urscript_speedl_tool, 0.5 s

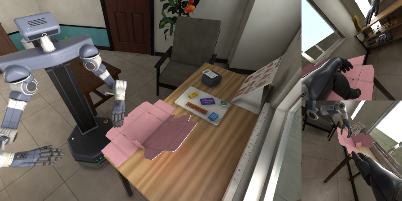R -548 749 336, 19 98 6, 93 -20 31, 30, tips 56 104 74, 27 143 96, 4 153 101, -18 145 98, -40 123 85. L -229 775 602, 0 94 -35, 5 35 94, 66, tips 15 -6 124, 21 -87 126, 4 -87 125, -12 -88 122, -27 -90 109. Base. Camera 1621, -2 70 71, 100 2 0

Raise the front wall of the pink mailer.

speedl(in_tool([0.001, 0.000, -0.001, 0.00, 0.00, 0.00]), a=5) # right
rq_move(177) # right
set_thumb([0.000, 0.000, 0.000]) # right
set_index([0.000, 0.000, 0.000]) # right
set_middle([0.000, 0.000, 0.000]) # right
set_ring([0.000, 0.000, 0.000]) # right
set_little([0.000, 0.000, 0.000]) # right
speedl(in_tool([-0.247, 0.028, 0.003, -0.46, 0.06, 0.18]), a=5) # left
rq_move(80) # left
set_thumb([0.000, 0.000, 0.000]) # left
set_index([0.000, 0.000, 0.000]) # left
set_middle([0.000, 0.000, 0.000]) # left
set_ring([0.000, 0.000, 0.000]) # left
set_little([0.000, 0.000, 0.000]) # left
set_base([0.000, 0.000, 0.000])
